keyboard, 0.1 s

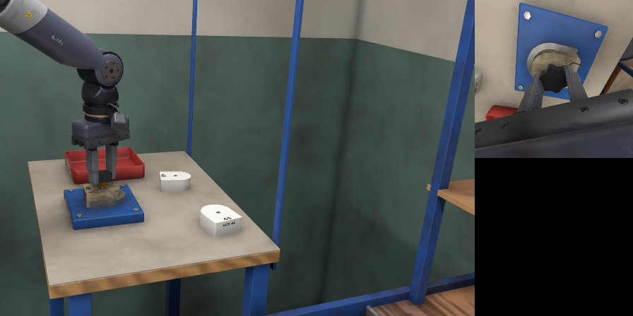R -252 417 1043, 0 100 0, -60 0 -80, 34. Camera 1296, 2 33 94, 100 -7 0

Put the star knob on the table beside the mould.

> q12 x34
